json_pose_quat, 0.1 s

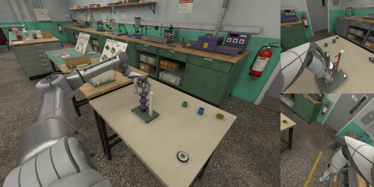R 578 -310 1108, 0 0 -100, 100 0 0, 104, tips 9 -10 133, 25 112 135, 7 113 135, -11 113 131. L 555 544 909, -14 -51 -85, -97 26 1, 20, tips 16 -26 122, 18 -74 124, 7 -48 68, -11 -46 60. Base. Head 49 32. Camera 113 69 1310, 56 64 -53, 75 -66 0
{"right": {"position": [0.578, -0.310, 1.108], "rotation": [0.001, -0.707, -0.707, 0.001], "gripper": 0.104, "thumb": [0.009, -0.010, 0.133], "index": [0.025, 0.112, 0.135], "middle": [0.007, 0.113, 0.135], "ring": [-0.011, 0.113, 0.131]}, "left": {"position": [0.555, 0.544, 0.909], "rotation": [0.221, 0.586, -0.762, 0.165], "gripper": 0.020, "thumb": [0.016, -0.026, 0.122], "index": [0.018, -0.074, 0.124], "middle": [0.007, -0.048, 0.068], "ring": [-0.011, -0.046, 0.060]}, "base": [0.000, 0.000, 0.000], "head": [0.852, 0.553]}

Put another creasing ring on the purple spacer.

{"right": {"rotation": [0.001, -0.707, -0.707, 0.000]}, "left": {"position": [0.555, 0.544, 0.893], "rotation": [0.219, 0.586, -0.762, 0.165], "gripper": 0.005, "thumb": [0.018, -0.041, 0.117], "index": [0.019, -0.060, 0.118]}, "head": [0.849, 0.554]}
